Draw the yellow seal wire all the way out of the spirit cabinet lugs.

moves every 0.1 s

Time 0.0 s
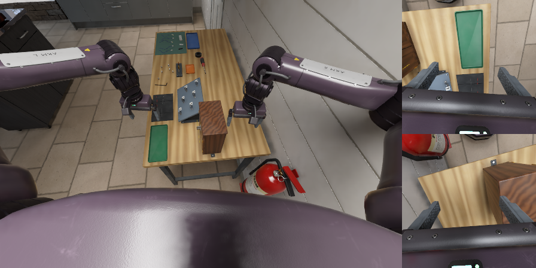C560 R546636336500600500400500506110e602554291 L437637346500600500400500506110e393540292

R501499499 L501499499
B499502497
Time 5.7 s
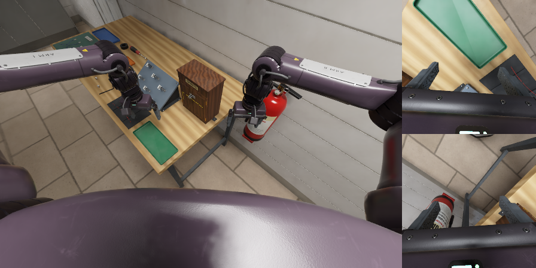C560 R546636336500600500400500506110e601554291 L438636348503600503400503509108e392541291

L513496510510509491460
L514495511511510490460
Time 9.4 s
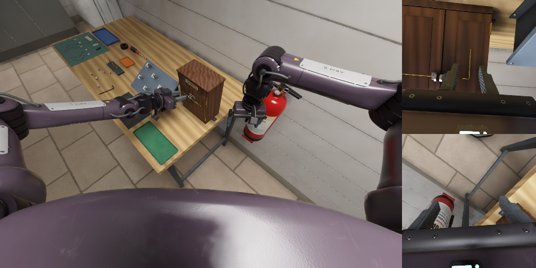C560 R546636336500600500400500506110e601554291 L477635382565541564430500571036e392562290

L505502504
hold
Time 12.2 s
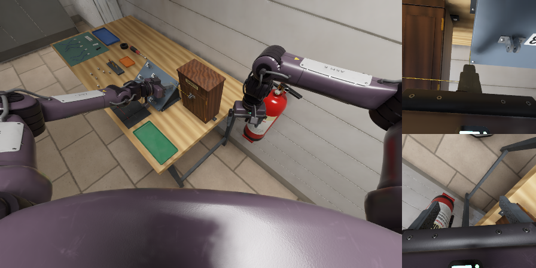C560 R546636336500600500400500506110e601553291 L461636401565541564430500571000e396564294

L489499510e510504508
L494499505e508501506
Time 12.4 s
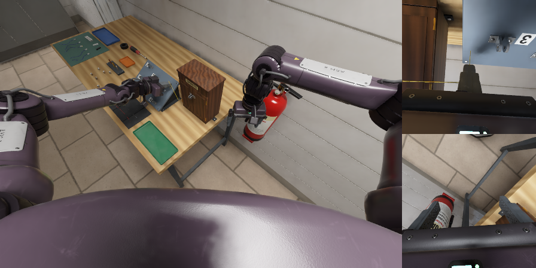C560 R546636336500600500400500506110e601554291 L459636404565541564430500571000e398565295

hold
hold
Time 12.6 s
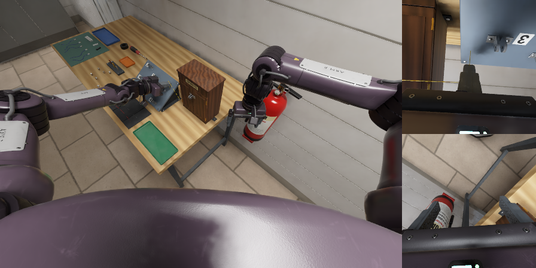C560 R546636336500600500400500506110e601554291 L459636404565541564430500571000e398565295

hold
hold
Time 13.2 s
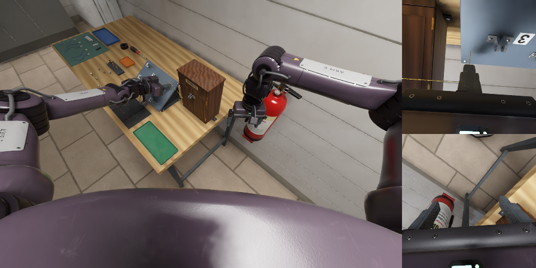C560 R546636336500600500400500506110e601554291 L459636404565541564430500571000e398565295

hold
hold
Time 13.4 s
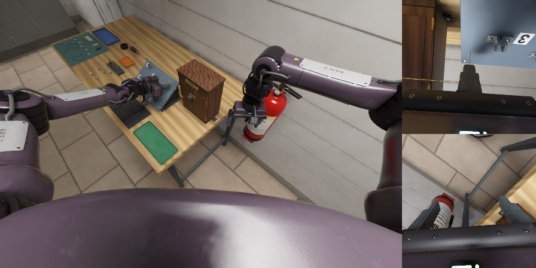C560 R546636336500600500400500506110e601554291 L459636404565541564430500571000e398565295

L494494493498500502500
L487490486495500505500
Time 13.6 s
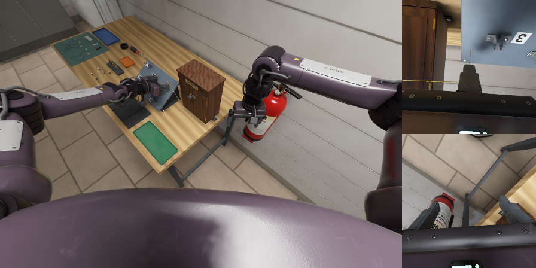C561 R546636336500600500400500506110e601554291 L457635402564544563430500571000e396563294

L480485478491500509500
L475484471488500512500
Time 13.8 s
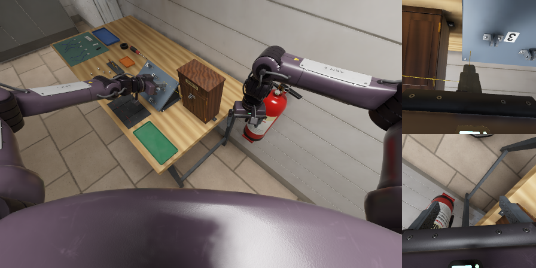C560 R546636336500600500400500506110e602554291 L452631397560554559430500571000e392557291

L476488468487500513500
L480495466487501513500
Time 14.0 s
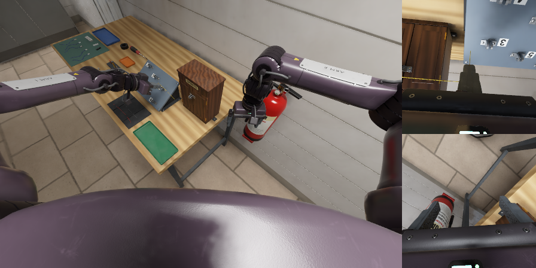C560 R546636337500600500400500506110e602554292 L447629390554565554430500571000e388550288

L483501466487501514500
L485505466486500514500
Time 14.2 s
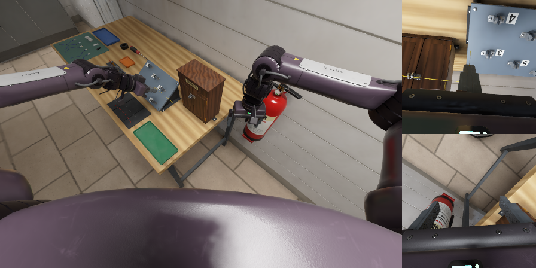C560 R546636337500600500400500506110e602554292 L443630382547575547430500571000e385546285

L487507465486500513500
L488509465487500513500
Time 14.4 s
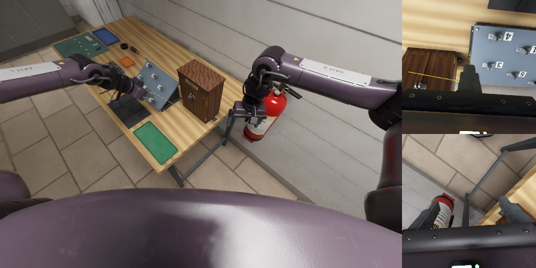C560 R546636337500600500400500506110e601554291 L440632375539583539430500571000e385543283

L489511464487501514500
L489512464486501514500
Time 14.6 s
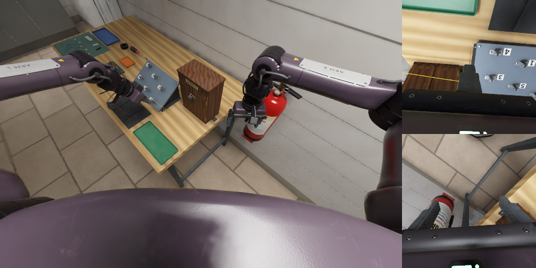C560 R546636337500600500400500506110e601554292 L437635367530590530430500572000e385542283

L489511464486500514500e507499509
L489510464487500514500
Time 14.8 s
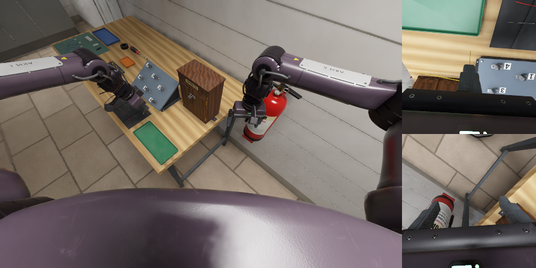C560 R546636337500600500400500506110e601554291 L434637359521596521430500572000e385541284

L490510464487500513500
L490509466487500512500
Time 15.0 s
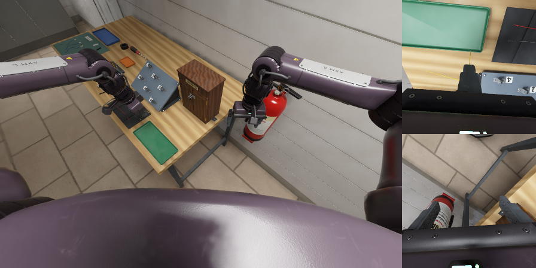C560 R546636337500600500400500506110e601554292 L432640352512599511430500572000e387541286

L492507473490500510500
L495504481493500507500
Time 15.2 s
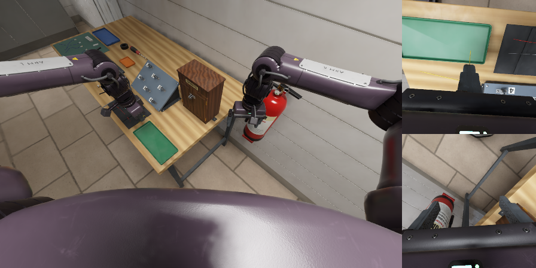C560 R546636337500600500400500506110e601554292 L430641347505600505430500572000e388540287

L497502490496500504500
hold
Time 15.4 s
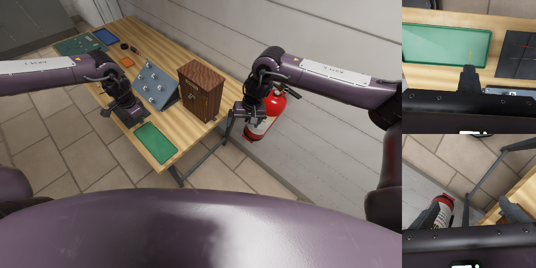C560 R546636337500600500400500506110e601554292 L430641345503600502430500572000e389540288

hold
L501499498
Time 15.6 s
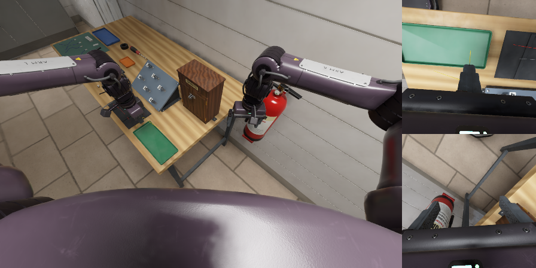C560 R546636337500600500400500506110e601554291 L430642345503600502430500572000e389540288

hold
L501499499
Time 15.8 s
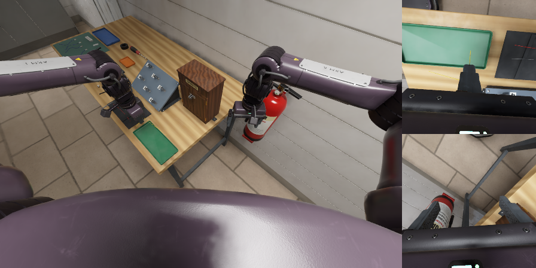C560 R546636337500600500400500506110e601554292 L430641345503600502430500572000e389540288

hold
L500506499499500501500
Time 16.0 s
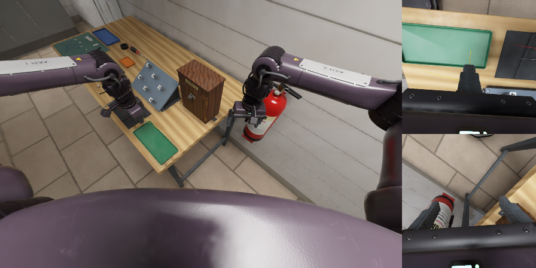C560 R546636337500600500400500506110e601554292 L430642345502600502430500572000e389540289

L500517498498500503500
L500529497496500505500
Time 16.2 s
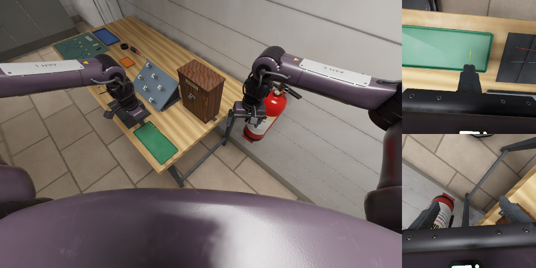C560 R546636337500600500400500506110e601554292 L430647345500600500430500572000e391541291

L499538497494499506500
L499537497495499505500
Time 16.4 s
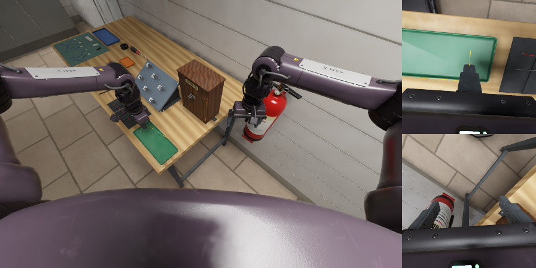C560 R546636337500600500400500506110e601554292 L429656344495600494430501571000e396545296

L500527498497500504500
L500518498
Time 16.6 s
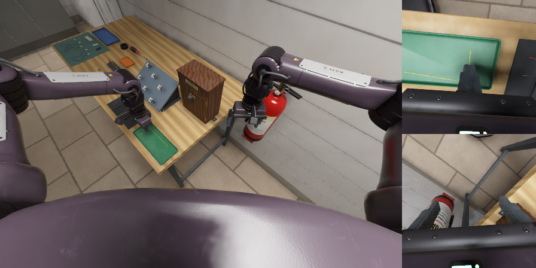C560 R546636336500600500400500506110e601554291 L429662344493599493430500571000e399549298

L500515498
L499510498
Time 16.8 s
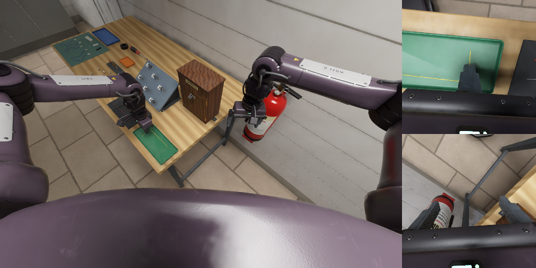C560 R546636336500600500400500506110e601554291 L429665344493599493430500571000e400551299

L500504499500500500500
hold
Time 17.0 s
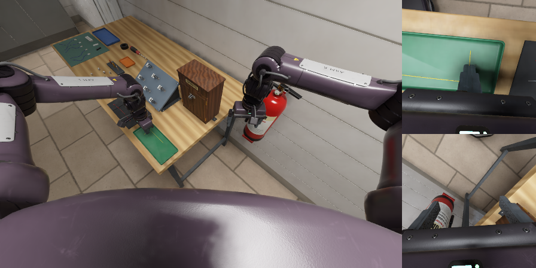C560 R546636337500600500400500506110e601554291 L429666344493599493430500571000e401551300

hold
hold
hold
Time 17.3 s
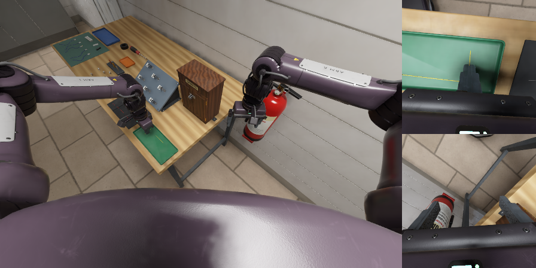C560 R546636337500600500400500506110e601554291 L429666344493599493430500571000e401551300

L500498499500500500524
hold
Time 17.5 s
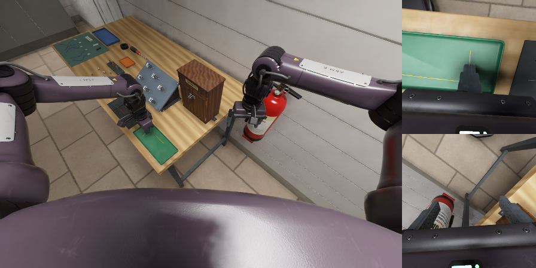C560 R546636337500600500400500506110e601554291 L429665344493599493430500571000e401551300

hold
hold
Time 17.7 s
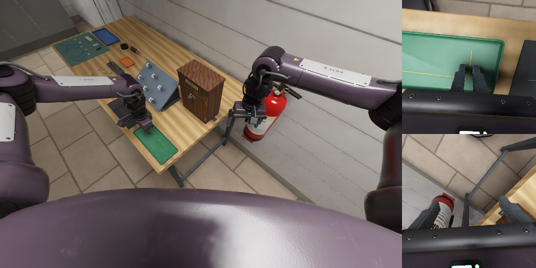C560 R546636337500600500400500506110e601554291 L429665344493599492430500571020e401551300

hold
hold
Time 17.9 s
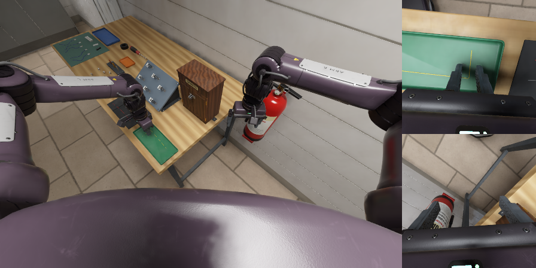C560 R546636337500600500400500506110e601554291 L429665344493599492430500571024e401551300

L500497498
L500490498
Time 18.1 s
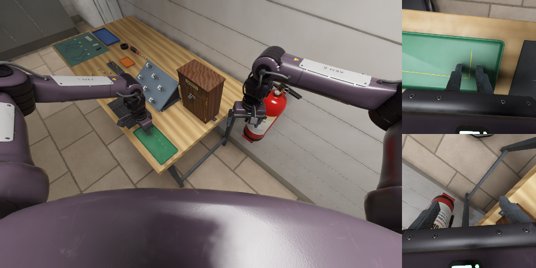C560 R546636336500600500400500506110e601554291 L429664344493599492430500571024e401551299

L501480499501500500540
L501469499502500498540
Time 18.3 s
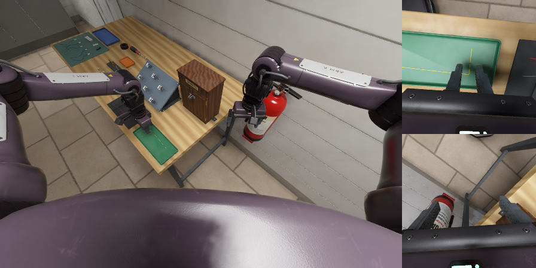C560 R546636336500600500400500506110e601554291 L429659344493600494430500571024e399549298

L501460500503500496540
L501457500505500495540
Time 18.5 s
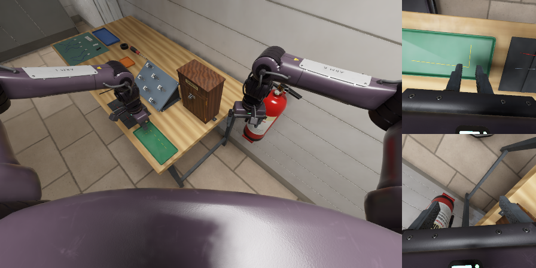C560 R546636336500600500400500506110e601554291 L429650345497600497430500571029e395545295

L502459500505500495540
L501469500504500496534
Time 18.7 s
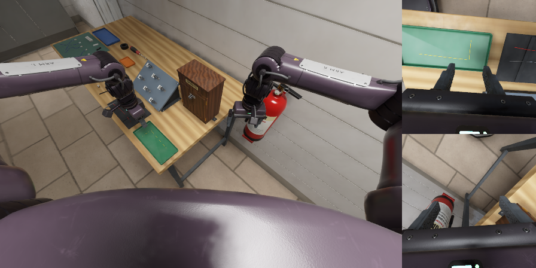C560 R546636337500600500400500506110e602554292 L430641345501600501430500571058e390542290

L501480500503500497500
L501491499
